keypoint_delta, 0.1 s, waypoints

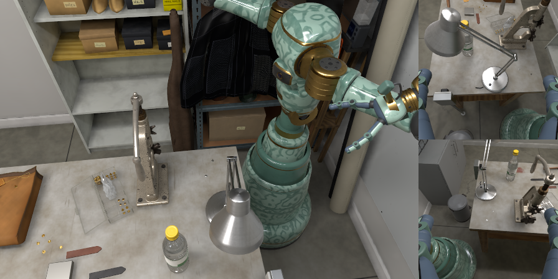R -35 337 847, 16 50 -85, -97 -6 -22, 83, tips 0 -50 96, 0 49 97. L 236 386 362, -82 58 0, -2 -4 100, 83, tips 0 50 96, 0 -49 97. Camera 832, 0 76 65, 100 -1 0

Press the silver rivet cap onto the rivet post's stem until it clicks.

R499474500501500500501501500 L500473500500500500500500500
